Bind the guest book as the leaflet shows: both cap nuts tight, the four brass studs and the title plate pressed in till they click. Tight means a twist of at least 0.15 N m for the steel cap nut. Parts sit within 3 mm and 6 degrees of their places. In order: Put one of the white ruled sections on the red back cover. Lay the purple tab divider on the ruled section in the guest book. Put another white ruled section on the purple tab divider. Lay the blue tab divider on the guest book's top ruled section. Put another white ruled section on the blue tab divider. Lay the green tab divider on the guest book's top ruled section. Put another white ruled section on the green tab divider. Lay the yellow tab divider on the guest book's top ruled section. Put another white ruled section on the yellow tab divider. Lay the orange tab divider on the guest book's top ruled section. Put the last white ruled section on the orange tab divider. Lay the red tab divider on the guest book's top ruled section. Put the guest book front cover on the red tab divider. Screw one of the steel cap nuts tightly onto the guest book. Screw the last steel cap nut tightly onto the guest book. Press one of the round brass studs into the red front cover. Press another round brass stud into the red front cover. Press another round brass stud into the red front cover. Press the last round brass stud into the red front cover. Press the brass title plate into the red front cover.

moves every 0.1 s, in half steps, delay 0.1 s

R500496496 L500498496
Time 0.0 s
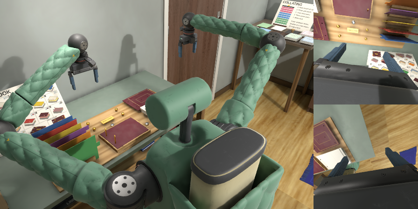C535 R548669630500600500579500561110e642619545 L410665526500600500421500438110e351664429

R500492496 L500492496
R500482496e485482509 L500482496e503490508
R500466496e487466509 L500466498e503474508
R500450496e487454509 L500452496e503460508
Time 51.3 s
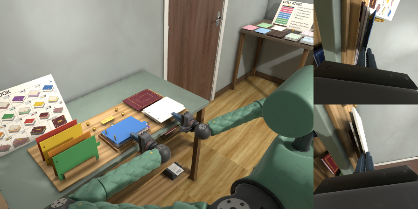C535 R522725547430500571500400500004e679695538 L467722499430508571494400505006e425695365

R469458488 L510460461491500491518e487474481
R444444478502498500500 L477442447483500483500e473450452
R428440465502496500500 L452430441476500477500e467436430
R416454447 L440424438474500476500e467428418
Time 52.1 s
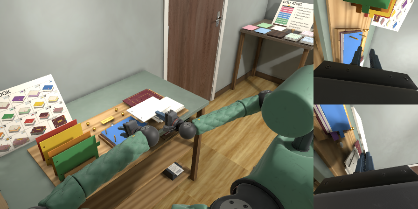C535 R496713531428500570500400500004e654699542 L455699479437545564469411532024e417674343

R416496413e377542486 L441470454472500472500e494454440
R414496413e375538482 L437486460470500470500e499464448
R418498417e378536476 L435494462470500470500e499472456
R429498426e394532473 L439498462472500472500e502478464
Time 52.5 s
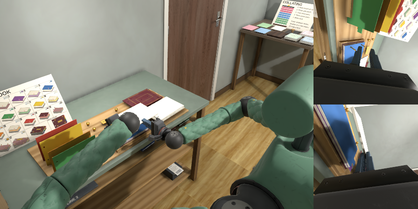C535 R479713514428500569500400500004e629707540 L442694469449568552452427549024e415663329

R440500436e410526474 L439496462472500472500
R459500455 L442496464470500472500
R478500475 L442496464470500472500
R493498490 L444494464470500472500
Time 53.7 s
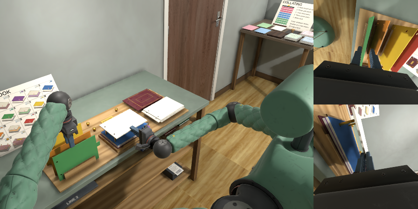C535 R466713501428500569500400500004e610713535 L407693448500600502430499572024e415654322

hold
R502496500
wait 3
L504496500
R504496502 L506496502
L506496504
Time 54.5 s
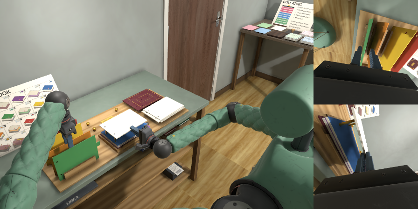C535 R466713501428500569500400500004e610713535 L406693448500600500430500572024e415654322

hold
R504498500
hold
L504498500
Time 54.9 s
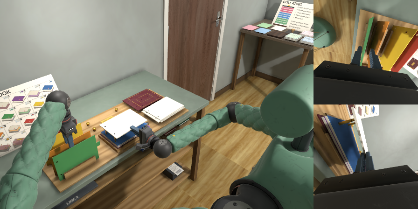C535 R467713502428500569500400500004e610713535 L406693448500600500430500572024e415654323

L504520498
L502548498
R502502500 L502552498498498500500
R502506500 L502530500
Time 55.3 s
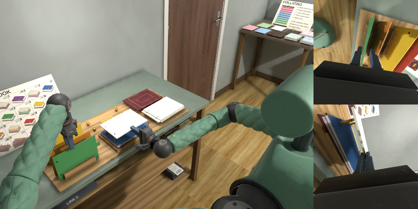C535 R467714502428500569500400500004e610713535 L406697448500600500430500571024e415656322

R502510500 L504508502500500500500
R504512500 L504500500
R504508500
hold
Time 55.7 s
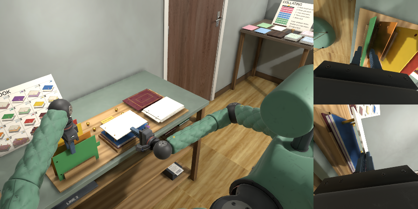C535 R467716502428500569500400500004e610714534 L406702448500600500430500571024e415658322

hold
L502496500500500500476
hold
hold
hold
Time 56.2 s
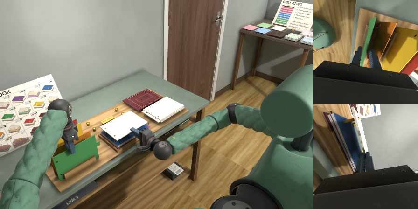C535 R467717502428500569500400500004e611714534 L406702448500600500430500571014e415658322

hold
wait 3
R502506500498502498500 L504480500
R502514500496502494500 L504460500
R502520500493500492500 L504428500e497474520
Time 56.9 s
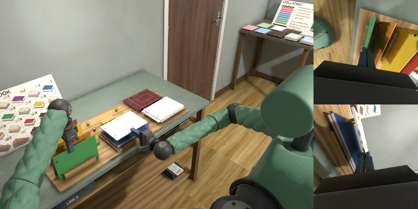C535 R467717502428501570499400500004e611715534 L406701448500600500430500571001e415658322

R504520500491500493500 L504402500e499462520
R504514500 L504380502e500456524
R502504500498500498515 L504378502e500460530
R502498500500500500505 L506386504502500502500e502458526
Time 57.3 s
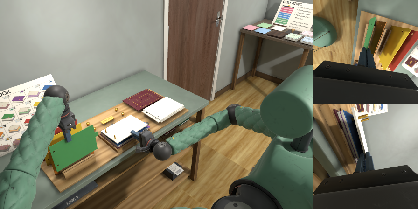C535 R467722502429508570494400505004e611716533 L406684448500600500430500571001e415650324

Re494496500 L510402507504500506500e502466524
L519436519511500513500e501480516
R504500500 L528472532517500519500e499498514
R514500499 L539500540524500525500e498514506
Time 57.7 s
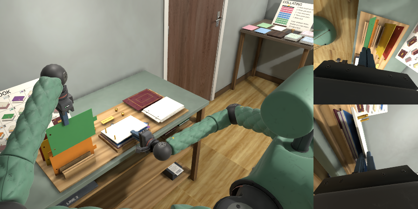C535 R467721502429508570494400505009e610715534 L408664450496600504430494571001e415642326

R526494500 L543510545528500526500e498520504
R540494499 L547518545530500528500e498522502
R552492503 L547518547530500530500e498520504
R565490510 L545516547530500530500e499518512
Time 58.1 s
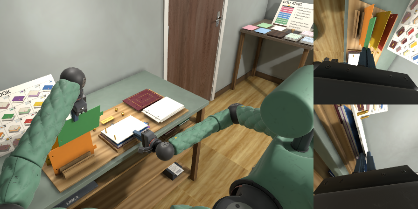C535 R471722502429508570494400505009e614715535 L416667459478595522433469568001e415645325

R572494523500500500514 L545518549532500530500
R577498549502500502500 L543516551534502530500
R583508571502502504500e605474517 L543516549534500530500
R585512581502502504500e613466517 L543514549534500532500
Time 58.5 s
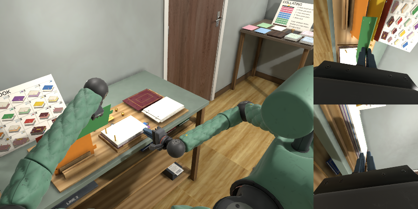C535 R485721507429507570494400505009e629713538 L425671468461583539442444560005e415648327

R586510585502502504500e615466511 L545514549534500534500
R586512585504502502500e617466506 L545516547534500534500
R586510585504500504500e606462499 L543514547534500532500
R584510583e604460495 L543518545534500532500
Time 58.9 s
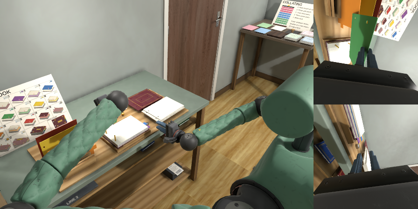C535 R502724524429504571497400503023e653706540 L434674478445563555456423545010e415653333

R581510581502502502500e598464492 L543524543532502532500
R581510581504502502500e591464488 L547542541530502530500
R573508571504502504500e575466489 L546558537528500528500
R554506553 L550580535528500528500
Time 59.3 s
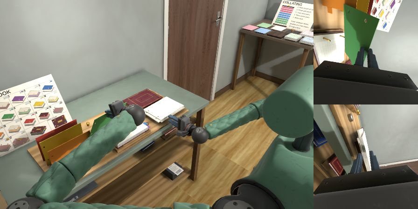C535 R519726541430502571499400501023e674697539 L443680486435540565472408528011e415662342

R528502526 L548590531526502526500
R509498507 L546594529524502525500e521584553
L546590527524500525500e524576557
L544580525519500521500
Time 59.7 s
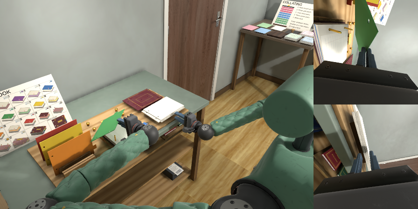C535 R526728549430500571500400500023e683693537 L454698494430516570488401511004e419679353

L535570522515500517500
L525546514
L514526507
L506508502502502502500
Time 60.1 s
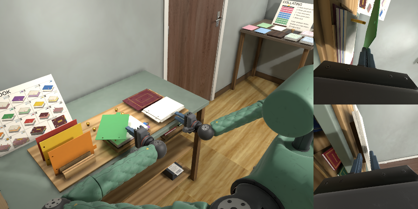C535 R526728549430500572500400500023e683693537 L461712499429501571499400501001e423691362

hold
hold
hold
hold
L498496496
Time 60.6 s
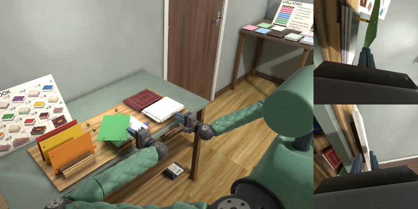C535 R527728548430500572500400500023e683693537 L462714499430500571500400500001e424692363

R498496496 L496496494
hold
hold
hold
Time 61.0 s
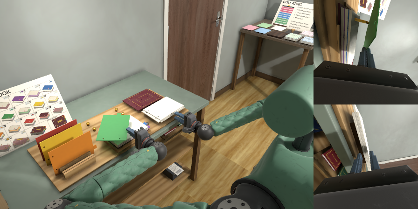C535 R526727548430500572500400500023e683693537 L462714499430500571500400500001e424692362

L502498498500504500500
L502498498500510500500e493486490
R500496496 L502496496500518500500e488480475
L502496496500526500500
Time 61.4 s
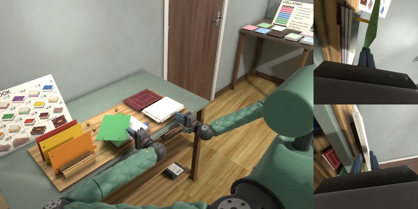C535 R526727548430500572500400500023e683693537 L462714499433500574500400500001e423691361

L502498494500530500500
L502496496500532502500
L504496496500534502500
L504496494500534500500e487472451
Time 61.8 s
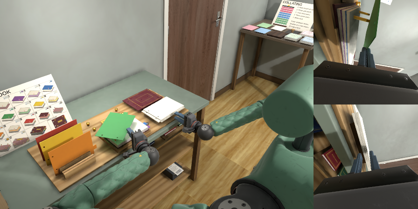C535 R526727548430500572500400500023e683693537 L462714498450500587501400500001e420687351

L506496494500534500500
L506496494502534500500
L504498494502534500500
L503498492500534500500
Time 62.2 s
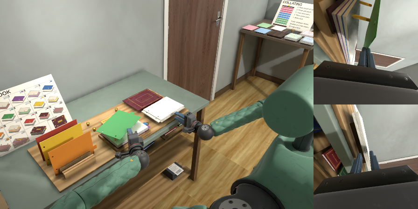C535 R526727548430500572500400500023e683693537 L464714498472499596500400500001e418682341

L505496492500534500500e498492464
L505496492500532500500
L504498494500526500500
L502498494500520500500
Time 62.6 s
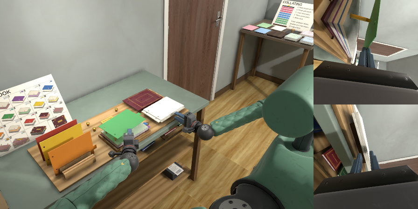C535 R526727548430500572500400500023e683693537 L465713497495500600500400500001e417680332

L502498494500512500500
L500496496
hold
hold
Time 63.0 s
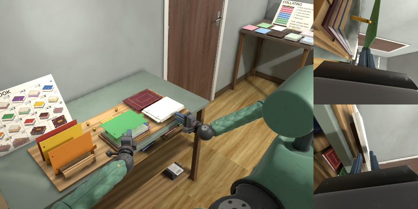C535 R526727548430500572500400500023e683693537 L465714496502500600500400500001e417681328

hold
R489498509
R477498522 L502500498
R470496528 L500504498
R472496526500500500496 L500508498502500500500
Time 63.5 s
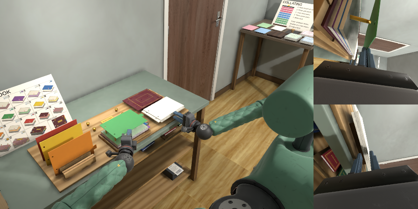C535 R524728550430500572500400500023e681694537 L465714496502500600500400500001e417681328

R481496515 L500510498
R493498509 L502512498
R498500502 L502504498
R500502498
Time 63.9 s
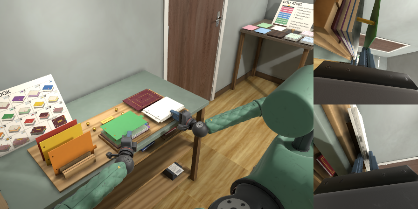C535 R520728555430500572500400500019e678695538 L465717496502500600500400500001e418684328

R507500490
R517500481
R522500474
R523500476
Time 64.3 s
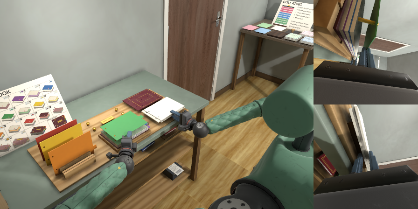C535 R521728553430500572500400500019e679695538 L465717496502500600500400500001e418684328

R517500481e502498500
R509498487
R504490494 L500498498
R504486496
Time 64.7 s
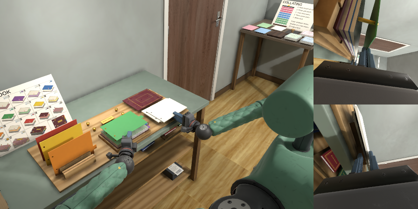C535 R524728550430500572500400500019e681694537 L465717496502500600500400500001e418684328

R502486496
hold
hold
R500496498500500500482
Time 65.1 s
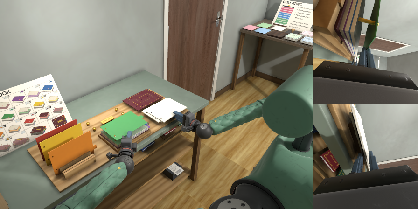C535 R525727550430500572500400500019e682693537 L465717496502500600500400500001e418684328

hold
hold
hold
hold
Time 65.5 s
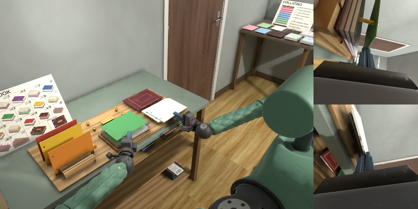C535 R524726550430500572500400500004e682693537 L465717496502500600500400500001e418684328

hold
L500502498498500498500
L500508498496500496500
L500514498493500492500e497490510
L502516498491500493500e497488514
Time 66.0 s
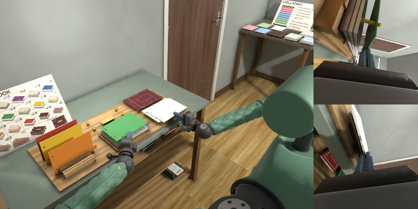C535 R524726550430500572500400500004e682693537 L465719496502502600498400502001e418684329

L500508498494500494500
L502502498498500498514
L500498498500500500507
hold
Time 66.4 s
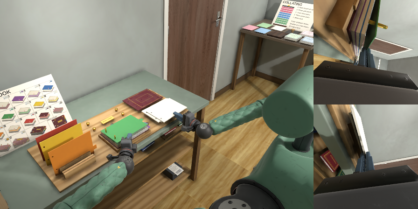C535 R524726550430500572500400500004e682693537 L465721496502505600495400505008e417682330

hold
L502496498
L512496497
L524496498
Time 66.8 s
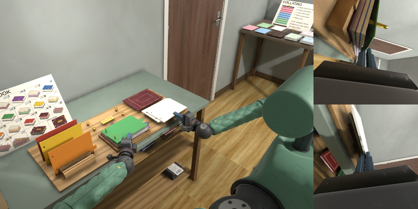C535 R524726550430500572500400500004e682693537 L465721496502505600495400505006e417682330

R502496498 L538494498
R498490496 L544490495500498500500
R486476493 L537482484496494498500
R469460486 L518472475492488497519
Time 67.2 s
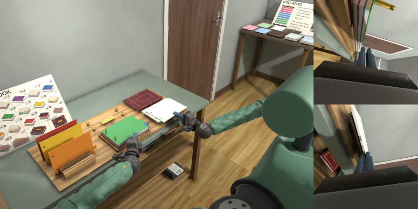C535 R524726550430501572499400500004e682693537 L472720496501506600495400506006e417682333

R446444475 L492464468486478495500
R428438465500502500500e415510522 L472460468482470495500e491422513
R419448453e397518521 L460460469480468495500e493416512
R416462439502502502500e389528515 L460460471478466493500
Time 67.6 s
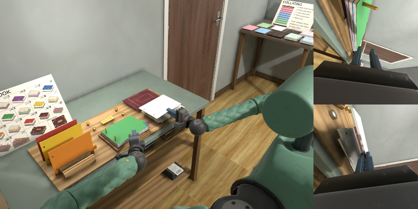C535 R512715544431501572499400501004e672694540 L470713490485516597489402515025e416670333

R417482427e384540507 L460460471476466494500
R414490417e378544500 L462454468476464494500
R414496413500500500500e375546494 L462458464478466493500
R414496411e375542488 L462456464478464493500
